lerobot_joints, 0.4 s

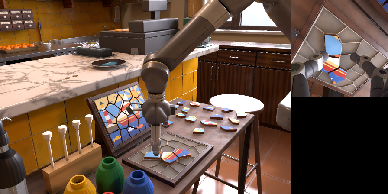R joints -56 41 -13 93 -10 55 83, 482 411 62, 5 -7 -100, 57 -82 9, 49, tips 0 -38 176, 30 119 162, 0 35 178, -30 117 164. Torso joints 708. Base. Camera -15 1039 517, 62 -71 -33, -76 -65 -3
{"j1.pos": -55.9, "j2.pos": 41.1, "j3.pos": -12.8, "j4.pos": 93.5, "j5.pos": -9.9, "j6.pos": 54.7, "j7.pos": 83.4, "grip.pos": 32, "thumb_x.pos": 0.0, "thumb_y.pos": -37.7, "thumb_z.pos": 176.2, "index_x.pos": 30.3, "index_y.pos": 118.7, "index_z.pos": 162.0, "middle_x.pos": 0.0, "middle_y.pos": 34.8, "middle_z.pos": 177.8, "ring_x.pos": -30.3, "ring_y.pos": 116.6, "ring_z.pos": 163.7, "t1.pos": 707.6, "forward.pos": 0.0, "left.pos": 0.0, "turn_left.pos": 0.0}

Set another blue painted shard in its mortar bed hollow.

{"j1.pos": -49.4, "j2.pos": 32.9, "j3.pos": -13.2, "j4.pos": 108.0, "j5.pos": -7.2, "j6.pos": 46.4, "j7.pos": 78.2, "grip.pos": 33, "thumb_x.pos": 0.0, "thumb_y.pos": -37.8, "thumb_z.pos": 176.6, "index_x.pos": 30.3, "index_y.pos": 124.1, "index_z.pos": 157.5, "middle_x.pos": 0.0, "middle_y.pos": 35.1, "middle_z.pos": 177.8, "ring_x.pos": -30.3, "ring_y.pos": 124.2, "ring_z.pos": 157.6, "t1.pos": 707.6, "forward.pos": 0.0, "left.pos": 0.0, "turn_left.pos": 0.0}
